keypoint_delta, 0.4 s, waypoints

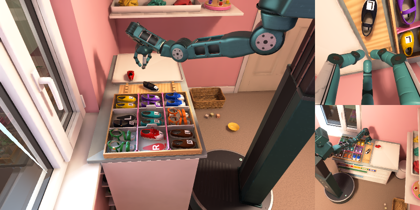R -89 584 1050, -10 99 10, -75 -1 -67, 14, tips 0 -15 153, 13 8 152, -13 8 152. Base. Camera 758, 0 65 76, 100 1 0

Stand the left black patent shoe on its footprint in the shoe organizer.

R502599498498501494509501496t500500500i500500500m500500501 B500500500
